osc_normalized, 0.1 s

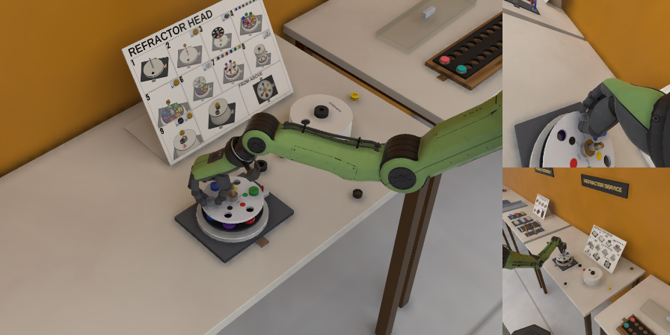R 700 -88 83, 1 0 -100, 99 16 1, 15, tips 15 30 124, 24 59 125, 6 60 125, -11 43 56. Base. Camera 255 951 1286, 23 -68 -70, -94 -33 1

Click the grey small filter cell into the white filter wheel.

[0.000, 0.000, -0.003, 0.000, 0.000, 0.000, 0.99, 0.000, 0.000, 0.000, 0.000, 0.000, 0.000, 0.000, 0.000, 0.000, 0.000, 0.000, 0.000, 0.000, 0.000, 0.000]
